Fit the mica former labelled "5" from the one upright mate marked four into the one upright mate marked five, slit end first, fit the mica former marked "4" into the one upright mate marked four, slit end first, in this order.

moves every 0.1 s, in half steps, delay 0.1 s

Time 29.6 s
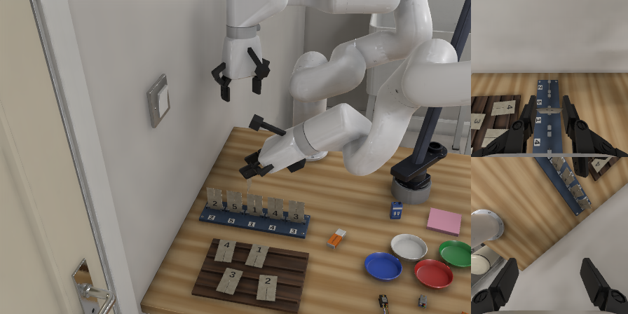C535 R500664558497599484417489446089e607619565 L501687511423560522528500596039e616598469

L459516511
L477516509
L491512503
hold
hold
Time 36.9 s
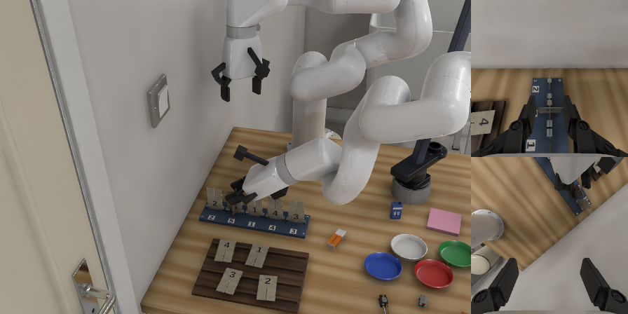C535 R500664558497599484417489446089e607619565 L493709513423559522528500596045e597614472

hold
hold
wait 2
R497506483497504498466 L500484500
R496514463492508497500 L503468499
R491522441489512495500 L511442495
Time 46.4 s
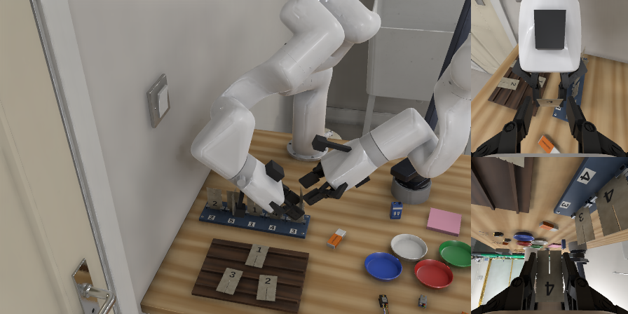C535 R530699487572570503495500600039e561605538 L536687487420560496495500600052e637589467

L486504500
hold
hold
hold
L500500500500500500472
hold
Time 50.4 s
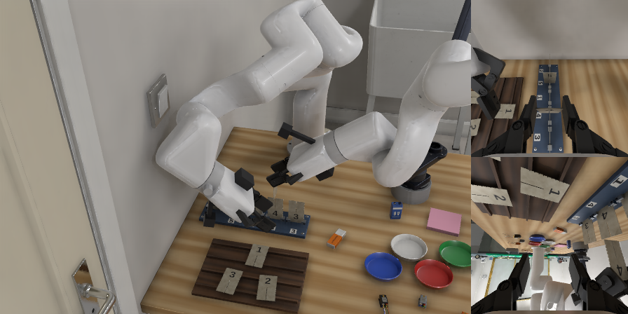C535 R513695475572570503495500600060e549614528 L519690506423559522528500596039e623594467

L500508500
L500510500
L499510502
L500512500
L500512500
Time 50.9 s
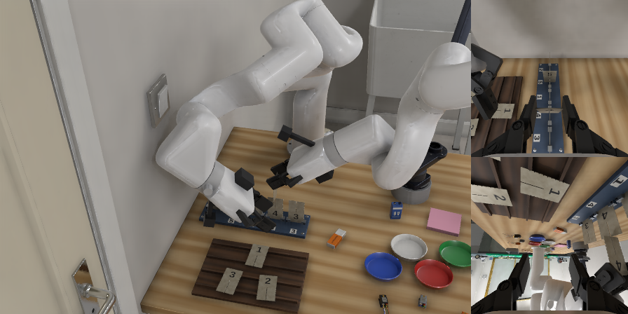C535 R513695475572570503495500600060e549614528 L519692506423560522528500596039e621594467

L500512500
L500512500
L500512500
L500510500502500501500
L500512500
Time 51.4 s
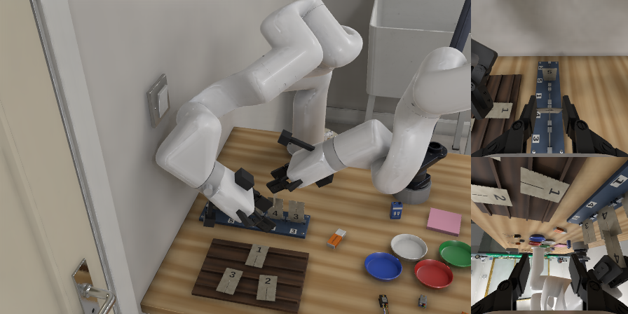C535 R513695475572570503495500600060e549614528 L519695506423559522528500596039e619596467

L500512500
L500512500
L500510500
L500512500
L500512500
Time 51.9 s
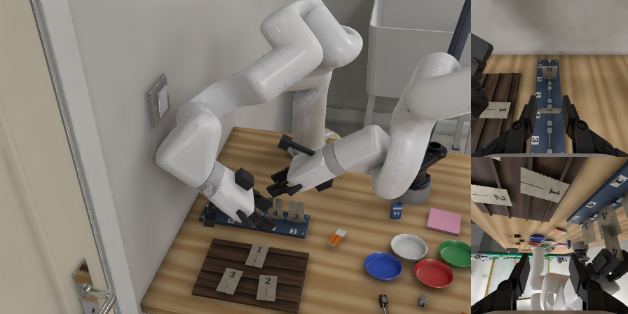C535 R513695475572570503495500600060e549614528 L519698506422559522528500596039e616598468

L500512500
L500510500
L500512500
L500512500
L500514500
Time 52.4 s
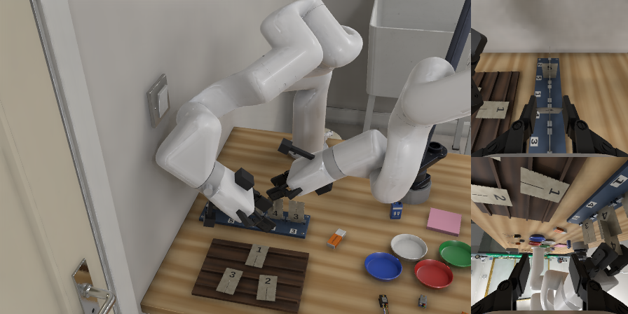C535 R513695475572570503495500600060e549614528 L519700506422559522528500596039e613599468

L500500500
hold
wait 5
L500502500
L502502501
hold
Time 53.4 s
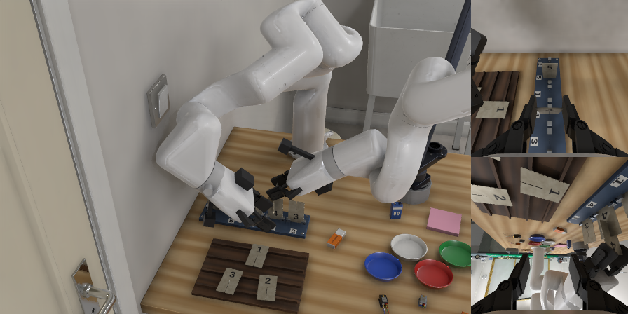C535 R513695475572570503495500600060e549614528 L519700506422559522528500596039e613599468

L503502502
hold
hold
L502502501
L500506500
L500512500
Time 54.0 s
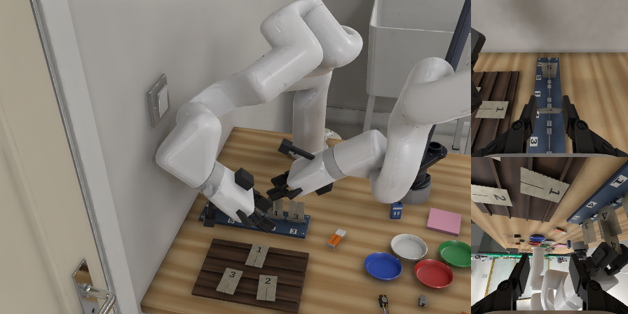C535 R513695475572570503495500600060e549614528 L519701506422559522527500596039e613599468

L500512500
L500512500
L500512500
L500512500
L500512500
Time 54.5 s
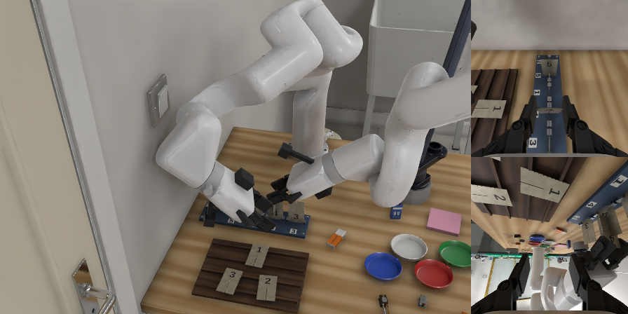C535 R513695475572570503495500600060e549614528 L519704506422559522528500596039e610601469

L500512500
L500512500
L500512500
L500512500
L500512500
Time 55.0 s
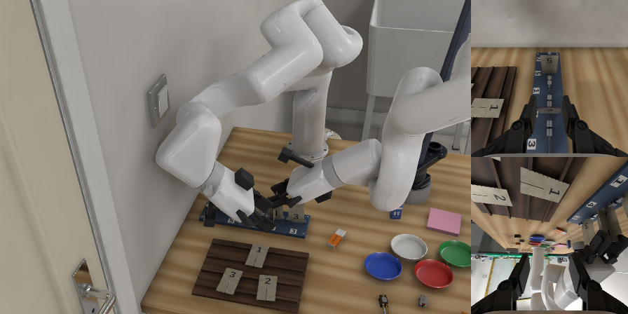C535 R513695475572570503495500600060e549614528 L519707506422559522527500596039e608603469

L500512500500500500500
L500510500
L500510500
L500510500
L500500500
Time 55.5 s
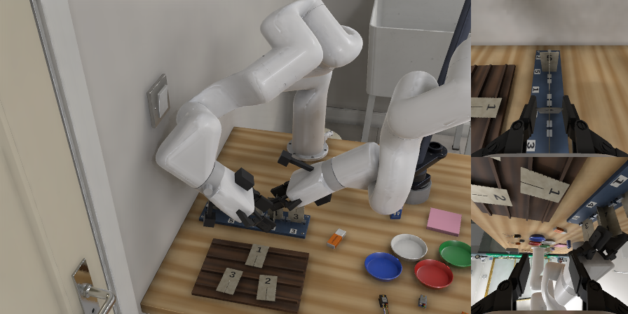C535 R513695475572570503495500600060e549614528 L519709506422559522528500596039e606605469

hold
hold
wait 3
L500500500500500500517
hold
hold
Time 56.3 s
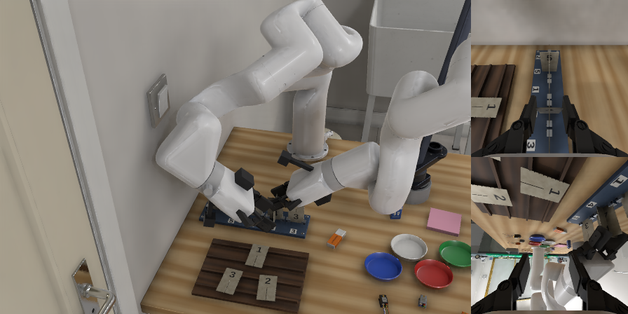C535 R513695475572570503495500600060e549614528 L519709506423559522528500596039e606605469

hold
hold
L500500500
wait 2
L501486498
L504468498
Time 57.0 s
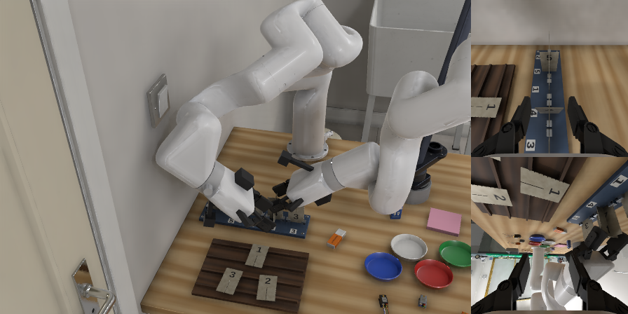C535 R513695475572570503495500600060e549614528 L519709506423559522528500596056e606605469

L515444496
L532434492
L547432488
L557446483
L553466483
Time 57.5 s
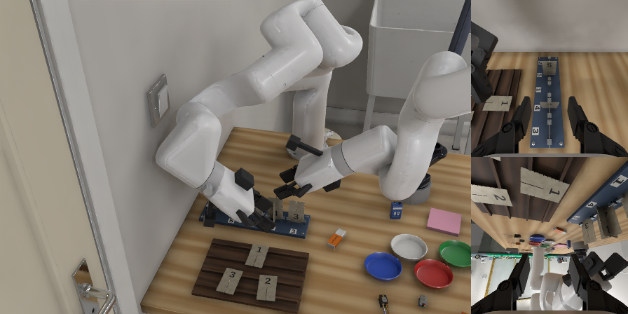C535 R513695475572570503495500600060e549614528 L525696504422559522528500596056e620595467

L538478487
L521492495
hold
L500500500
hold
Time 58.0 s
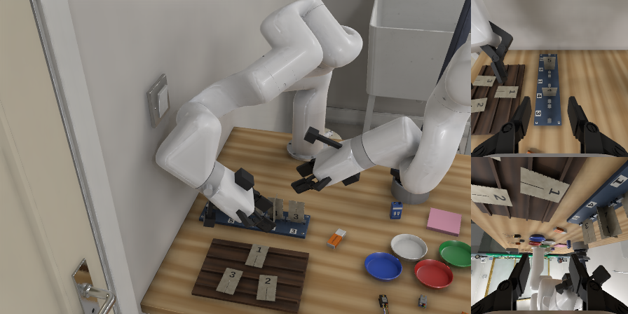C535 R513695475572570503495500600060e549614528 L534690502422559522527500596056e631590465

hold
L500500500
hold
hold
hold
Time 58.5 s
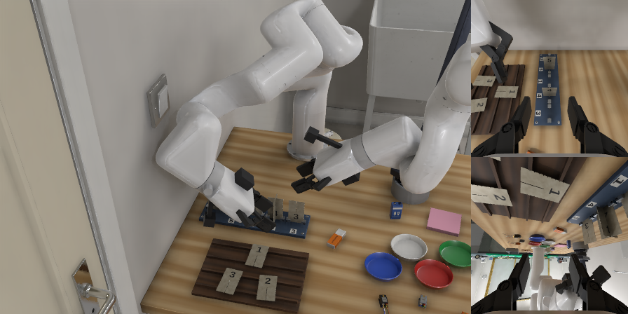C535 R513695475572570503495500600060e549614528 L534690502422559522528500596056e631590465

hold
hold
hold
hold
hold
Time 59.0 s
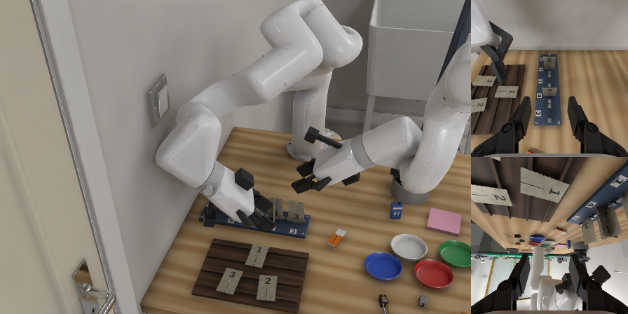C535 R513695475572570503495500600060e549614528 L534690502422559522528500596056e631590465

done
